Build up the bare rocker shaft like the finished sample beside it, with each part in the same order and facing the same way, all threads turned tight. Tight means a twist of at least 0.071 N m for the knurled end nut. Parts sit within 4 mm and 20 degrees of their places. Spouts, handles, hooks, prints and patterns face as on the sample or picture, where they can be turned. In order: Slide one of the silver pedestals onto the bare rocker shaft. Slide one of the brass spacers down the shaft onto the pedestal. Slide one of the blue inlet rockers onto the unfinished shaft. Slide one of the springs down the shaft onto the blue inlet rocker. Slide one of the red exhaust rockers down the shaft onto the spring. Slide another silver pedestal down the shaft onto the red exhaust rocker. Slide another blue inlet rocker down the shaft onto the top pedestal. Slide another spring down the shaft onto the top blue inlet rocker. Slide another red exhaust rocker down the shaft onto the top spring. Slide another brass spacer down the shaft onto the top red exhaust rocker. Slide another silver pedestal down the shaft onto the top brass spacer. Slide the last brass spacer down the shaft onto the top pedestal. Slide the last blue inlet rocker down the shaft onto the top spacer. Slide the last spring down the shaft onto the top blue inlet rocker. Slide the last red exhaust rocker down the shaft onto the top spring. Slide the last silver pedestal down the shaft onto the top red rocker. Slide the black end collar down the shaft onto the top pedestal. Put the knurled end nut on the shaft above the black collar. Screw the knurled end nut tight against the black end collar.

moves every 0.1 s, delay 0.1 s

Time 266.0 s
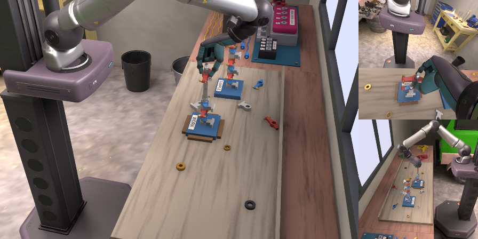C536 R521655525478593470419500559010t515530624i516563625m507545563r490542556l478542551e482573498

R498537499
R498529499
R498522499
R499514499
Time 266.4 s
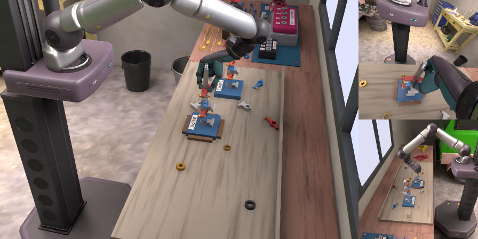C536 R521669525478593470419500558010t515529624i516563625m507545563r490542556l478542551e486579498

R499508499
R499503499
hold
hold
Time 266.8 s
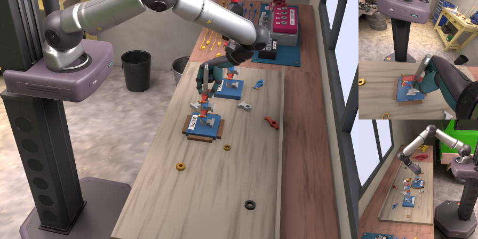C536 R521673525478593470419500558010t515529624i516563625m507545563r490542556l478542551e487581498

hold
Rt502510498i500493499
Rt501495502i499511503m500499503r500500501
Rt500477503i499526502r500498503l501499502
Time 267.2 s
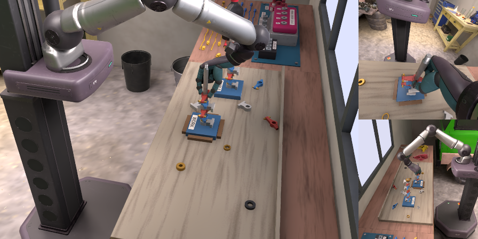C536 R522673525478593470419500558011t516529625i515566626m507545563r490542556l478542551e487581498

Rt498462499i499537498m500498507r500499505l501499503
Rt499467498i500527497m500500509r500499508l500499505
Rt500480496i501517496m500500507r500499506l500499503
Rt501491498m500501504r500499505
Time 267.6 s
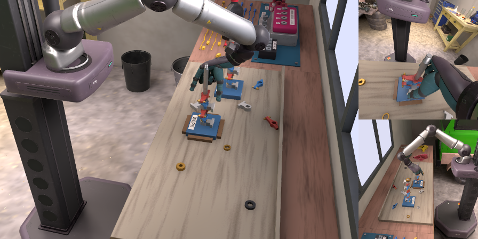C536 R521673524478593470419500558064t515494624i515601625m507543572r490541563l478541556e487582498

Rt500496499r500500502l500500502
Rl500500502
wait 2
R499492502500502500500t500506502i500497501l501499502
R498484506500504500500t500516501i499488501
